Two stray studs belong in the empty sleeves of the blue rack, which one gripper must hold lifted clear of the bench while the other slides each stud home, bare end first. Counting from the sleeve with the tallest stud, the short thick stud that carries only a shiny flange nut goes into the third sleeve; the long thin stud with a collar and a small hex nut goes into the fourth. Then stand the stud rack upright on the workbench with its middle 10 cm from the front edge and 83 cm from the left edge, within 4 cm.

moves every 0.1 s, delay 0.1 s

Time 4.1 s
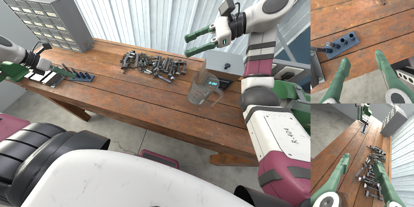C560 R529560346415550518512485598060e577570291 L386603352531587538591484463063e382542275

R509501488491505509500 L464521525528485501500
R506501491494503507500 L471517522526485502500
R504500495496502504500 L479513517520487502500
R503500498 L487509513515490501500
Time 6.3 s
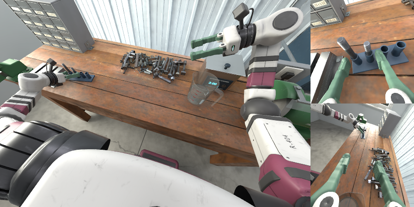C560 R533560341410541518520500598060e582577287 L370620373510557581599500488063e387579275

L502505507500500500460
L502503504500500500460
L501501502500499500460
hold
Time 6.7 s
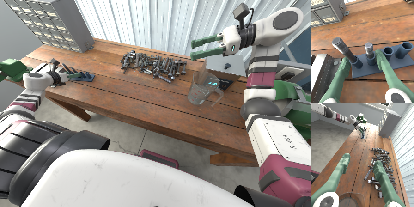C560 R533560341410541518520500598060e582577286 L370623377510557581599500488062e390581278

L500499500500500501460
L500499500500500501490
L501499500500500500490
L501499500500500500490
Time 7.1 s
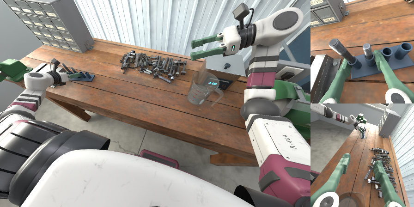C560 R533560341410541518520500598060e582577286 L371623377510557581599500488056e389581278

R501500500
hold
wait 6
L502498500
hold
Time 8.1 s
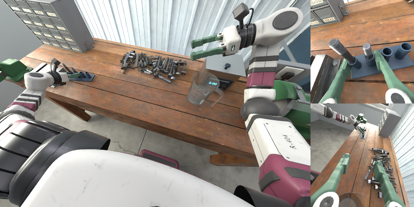C560 R533560341410541518520500598060e582577286 L371623377510557581599500488055e389581278

hold
hold
L501495499
L501491499
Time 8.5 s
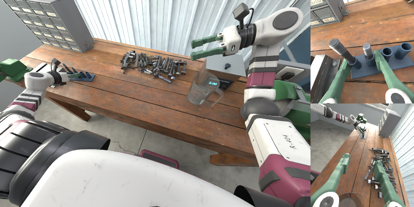C560 R533560341410541518520500598060e582577286 L371623377510558581599500488055e389581278

L501483499
L503477499
L508474499501503499500
L514473500501506500500
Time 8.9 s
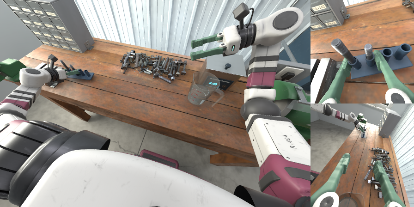C560 R533560341411541518520500598060e582577286 L372617377510558581599501488055e388577276

L524476502500509500500
L534480503500513500500
L543482503500516500500
L549482501500518500500
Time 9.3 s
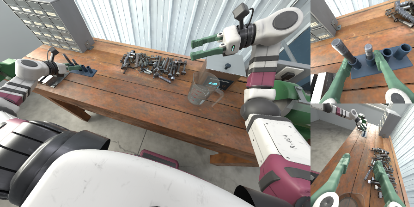C560 R533560341410541518520500598060e582577286 L384608378522558578596502471055e386572277

L551481499500519499500
L551481497500519498500
L551482496500518498500
L550483495500518498500
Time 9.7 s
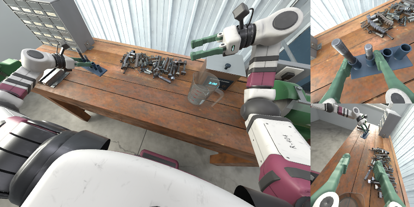C560 R533560341410541518520500598060e582577286 L405602379543558569584501446055e386570280

L550482493500519498500
L550481492499519498500
L550481491499519498500
L549480490500518498500
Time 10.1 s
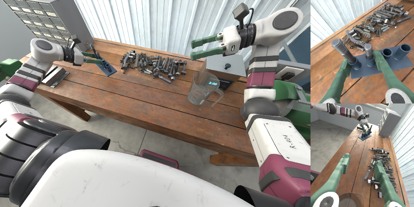C560 R533560341411541518520500598060e582577286 L427595376561558553566500425055e390572287

L549480490500518498500
L549480489500518499500
L549479489500518499500
L548478489500517499500
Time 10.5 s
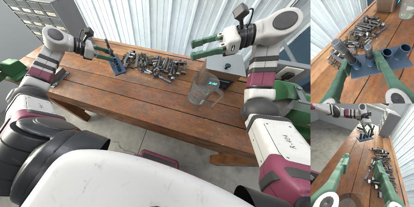C560 R533560341411541518520500598060e582577286 L448588372574558535543500410055e397575296

L548477489500517499500
L548477488500516500500
L548477488500516500500
L548477487500515499500
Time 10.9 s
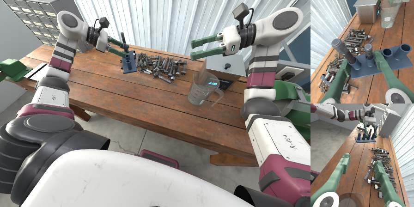C560 R533560341411541518520500598060e582577286 L469579368580558515519501402055e409577308

L548477486500514499500
L547476485500514500500
L547476484500513500500
L546478483500512499500
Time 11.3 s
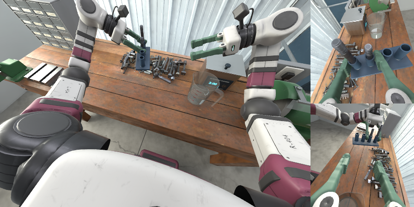C560 R533560341411541518520500598060e582577286 L488572363581558500499501400055e425575319

L541481483499511499500
L536483484499509500500
L535485486499507499500
L535487487499505499500
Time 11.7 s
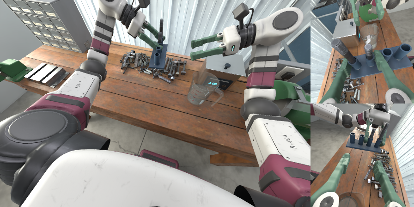C560 R533560341410541518520500598060e582577286 L508563356580558485481501402055e442572325

L534490488
L532491490499501500500
L523493493
L514494496
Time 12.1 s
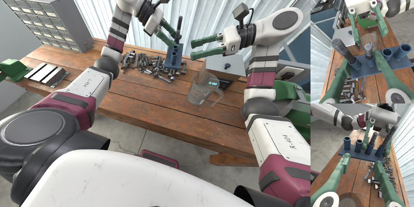C560 R533560341410541518520500598060e582577286 L523560352579558482477500403055e454570327

L505496498
hold
hold
hold
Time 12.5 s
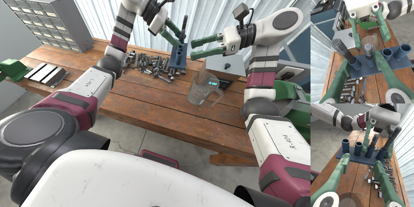C560 R533560341410541518520500598060e582577286 L526560351580558482477500403055e458570327

hold
hold
L498497498
L498497497
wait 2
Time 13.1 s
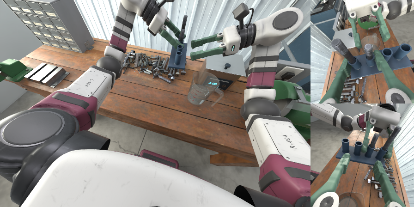C560 R533560341410540518520500598060e582577286 L526560351580558482478501403055e457570327

hold
L504497497498500500500
L509496496497500500500
L512496496497500501500
L512496496497500501500
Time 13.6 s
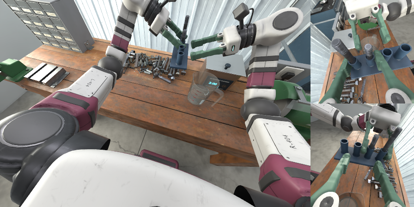C560 R533560341410541518520500598060e582577286 L527560351580558481477499403055e459570327

L511496496
L509497496
L510497496
L511497496
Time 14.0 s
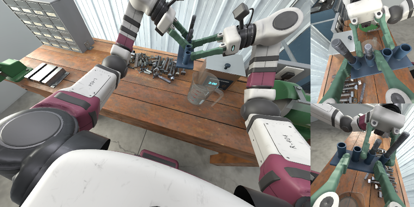C560 R533560341410540518520500598060e582577286 L533559350579558480477496403055e463568327

L511497496
L511497495
L509497496
L506497497
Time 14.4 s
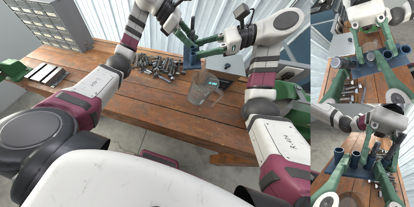C560 R534560340411541519521501598058e582577286 L537559349579558479477497403055e467568326

R497499499501499500490 L502498498499499500490
R497499499501499500490 L501498498499499499490
R497499498500500500490 L501498498499500499490
R497499499500500500460
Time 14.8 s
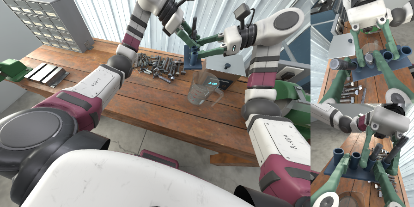C560 R534560340410540518520500598057e582577286 L539559348579558480478496403053e468568326

R498499499501500500490
R498499499501500500490
R498499499500500500490
L500498498499499500500
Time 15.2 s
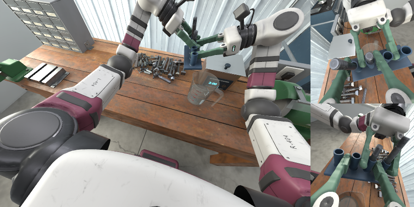C560 R534560340410540519520500598056e582577286 L539559348579557479477497403053e468568326

hold
hold
R498499499501500500500
hold
hold
R498498499501500500510
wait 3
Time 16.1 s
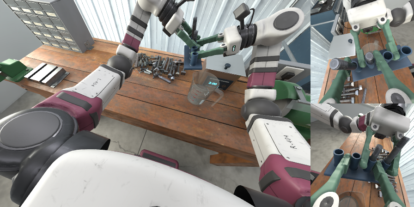C560 R534560340410541518520501598056e582577286 L539559348579558480477497403053e468568326

R498499499
hold
hold
R498499499500500500497
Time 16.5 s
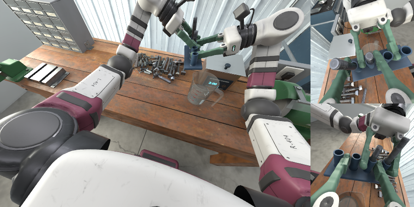C560 R534560340410541518520500598060e582577286 L539559348579558480477497403053e468568326

hold
L500497498
R498499499501500500505
R498499499501499500490
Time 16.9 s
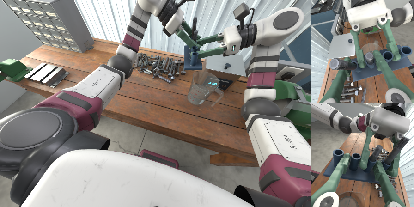C560 R534560340410541518520501598059e582577286 L539559348579557480478496403053e468568326

hold
R498499499500500500500
L501497498500501500500
L503497497500502500500
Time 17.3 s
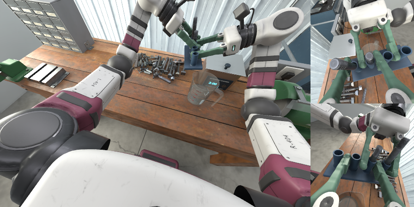C560 R534560340410541518520500598056e582577286 L539559348579558480478496403053e468568326

L504497497500502499500
L505496497500502499500
L505496497500503499500
L505496497
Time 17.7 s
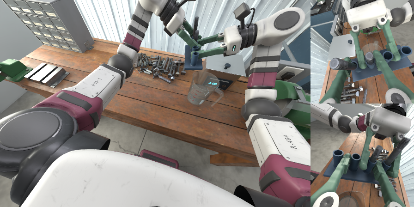C560 R534560341411541519521500598056e582577286 L540559348579558479476497403053e469567326

L505496497501502499500
hold
R498500498501499500503
hold
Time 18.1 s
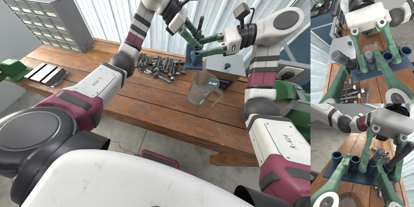C560 R534560341410540519521500598054e582577286 L542558348578558477472499404053e470566326

R498499498500500500490
R498499498500500500490
R499500498500499500460
R499500498500499500460
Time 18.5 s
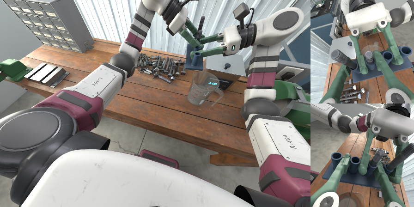C560 R533560341410540519521500598056e582577286 L542558348579557477473499404053e470566326

R499499498500500500490
R499499498500500500490
R499499498500500500490
hold
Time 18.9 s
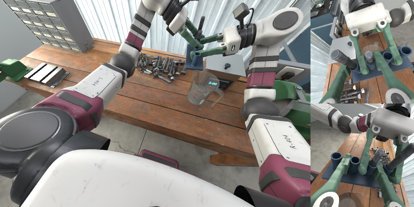C560 R533560341410540519520500598053e582577286 L542559348579557477472499404053e470566326

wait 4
L500499499500500500510
L500499499500500500508
hold
hold
hold
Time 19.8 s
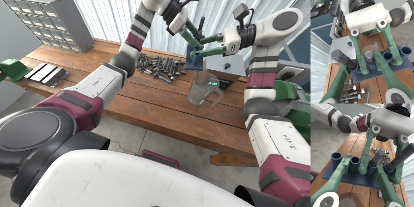C560 R533560341410540519521500598053e582577286 L542559348579557477472499404053e470566326

R499497498
hold
hold
hold
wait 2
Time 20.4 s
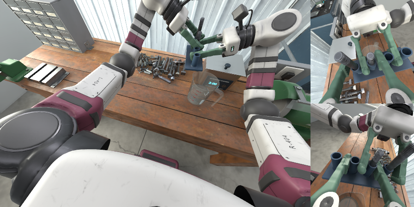C560 R533561340410540518520501598053e582578286 L542558348579557477473499404061e471566326

L499500499
L498498500
L494496500
L488492501
L480488503
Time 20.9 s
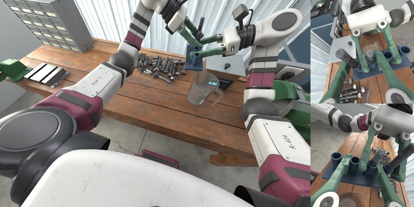C560 R533560340410540518520501598053e581578286 L541558349579557477473499404061e470565326

L474487505499498501500
L473491509498495502500
L475501513495492503500
L478514518492487504500
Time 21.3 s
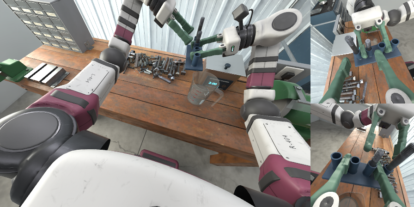C560 R533560341410540518520501598053e582578286 L532554352579558479476497403061e463563328

L479525523490481506466
L478532527488477508500
L476536529486475509500
L476538528486473509500
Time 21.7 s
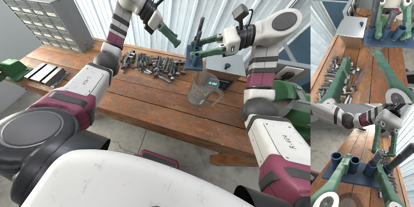C560 R533560341410540518520501598053e582578286 L522563362577563491503481402059e455567328

L476538528487472508500
R499497498501500501500 L476538528488472508500
R499497498501500502500 L476539528488472508500
R499497498501500502500 L476538527489472508500
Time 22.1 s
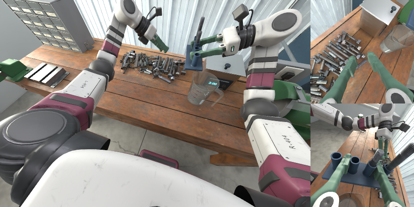C560 R533560340410539519520500598053e582578286 L510583376568573509550463421027e449572326

R499498498501500502500 L476538526489472507500
R499498498501500502500 L476537525490472506500
R500497499501500502500 L477535523492473506500
L480532519493476506500
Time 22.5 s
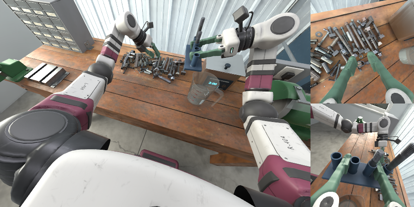C560 R533560340409536519520500598053e581579285 L500600388553582521580459456027e447575325

R500498498 L486528515495481504500
L493524512497486503500
L497519508498491502500
L500511505499496501500
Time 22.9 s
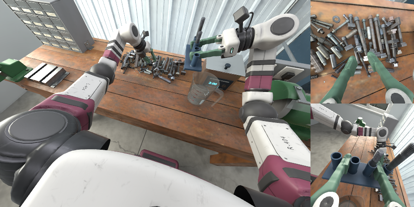C560 R533560340409536519521500598053e582580285 L494612395542586527591462482027e449575325

L501505502500499501500
hold
hold
hold
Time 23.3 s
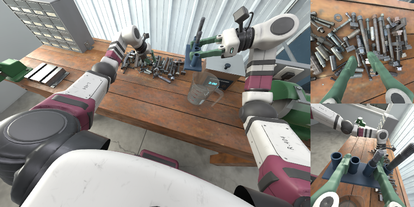C560 R533560340409536519520500598053e581580285 L495615396541587528591462484027e451574325

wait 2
L500501499
L501503500
L503506501500499499500
L504507502
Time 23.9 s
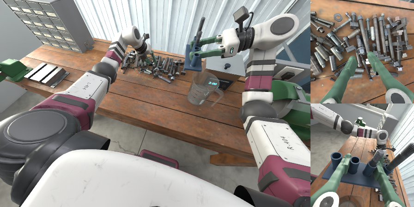C560 R533560340409536519520500598053e581580285 L495616396541587528591463484027e451575325

L505510503
L505511503499500500500
L505510502
L504508502500499500500
